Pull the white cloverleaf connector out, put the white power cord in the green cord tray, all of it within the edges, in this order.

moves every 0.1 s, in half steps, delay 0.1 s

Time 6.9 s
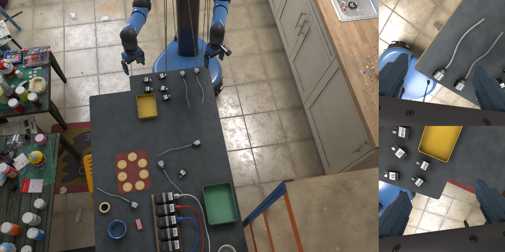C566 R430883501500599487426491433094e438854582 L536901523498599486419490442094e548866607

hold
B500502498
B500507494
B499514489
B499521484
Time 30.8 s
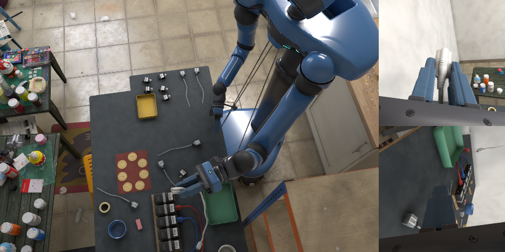C566 R538918423493542410497409458000e581887546 L495776316408508462468539586023e573842367

L559500621500536498500
L563500620500538500500
L567500620500540500500
L569500620500542498500
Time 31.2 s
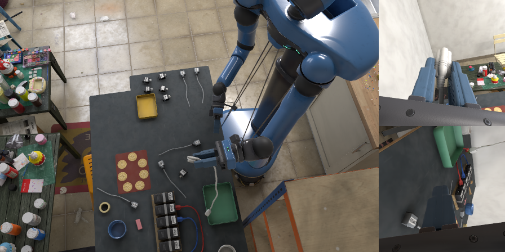C566 R538919423493542410497409458000e581887546 L508776342401508485490539591023e579848367

L573500617500544498500
L572500611500544500500
L561500588500538500500
L545500562500530498500
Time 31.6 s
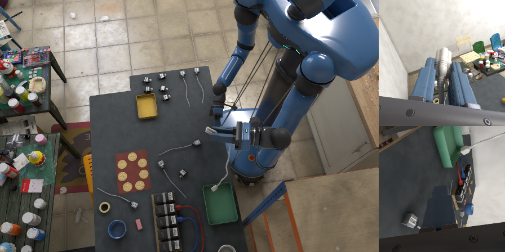C566 R538918423493542410497409458000e581887546 L523776367402508516518539590023e586851365

L524500534500518498500
hold
hold
hold
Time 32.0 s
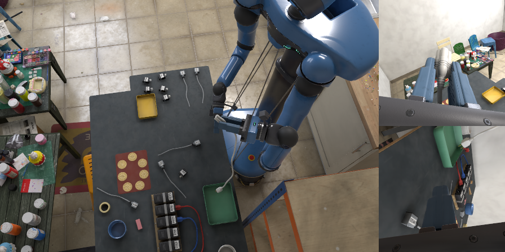C566 R538918423493542410497409458000e581887546 L529777375405509529530539587023e588851363

hold
hold
hold
hold
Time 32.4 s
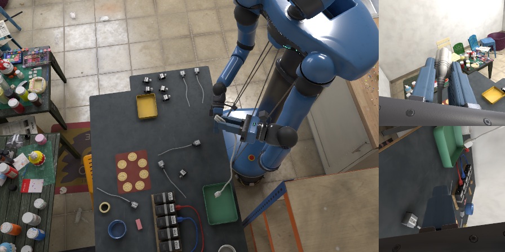C566 R538918423493542410497409458000e581887546 L529777375405509529530539587023e588851363

hold
hold
hold
hold
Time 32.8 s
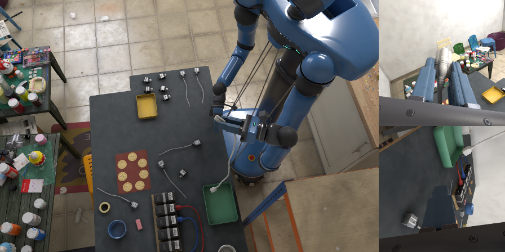C566 R538919423493542410497409458000e581887546 L529777375405509529530539587023e588851363

hold
hold
hold
hold
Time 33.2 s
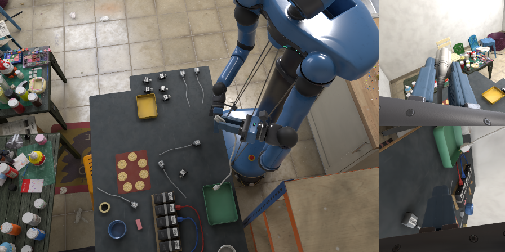C566 R538918423493542410497409458000e581887546 L529777375405509529530539587023e588851363

hold
hold
hold
hold
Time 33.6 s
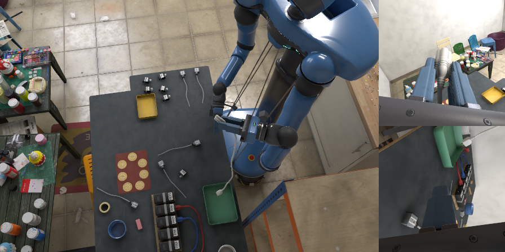C566 R538918423493542410497409458000e581887546 L529777375405509529530539587023e588851363

hold
hold
hold
hold
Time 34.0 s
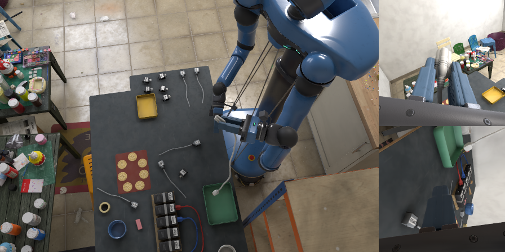C566 R538918423493542410497409458000e581887546 L529777375405509529530539587023e588851363

hold
hold
hold
hold
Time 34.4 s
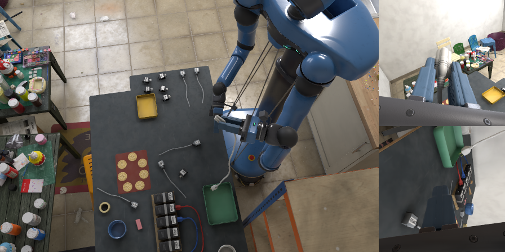C566 R538918423493542410497409458000e581887546 L529777375405509529530539587023e588851363

hold
hold
hold
hold
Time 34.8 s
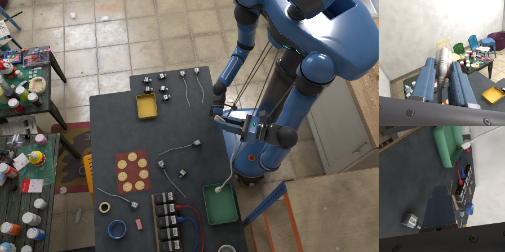C566 R538918423493542410497409458000e581887546 L529777375405509529530539587023e588851363

hold
hold
hold
hold
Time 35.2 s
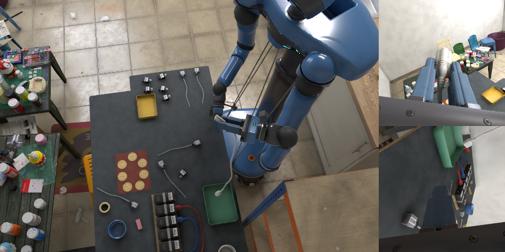C566 R538918423493542410497409458000e581887546 L529777375405509529530539587023e588851363

hold
hold
hold
hold
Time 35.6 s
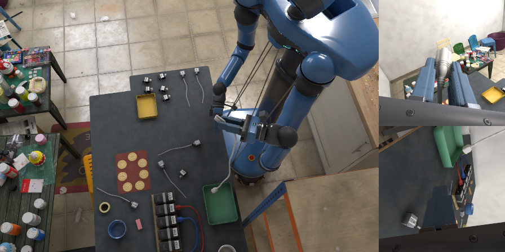C566 R538918423493542410497409458000e581887546 L529777375405509529530539587023e588851363

hold
hold
hold
hold
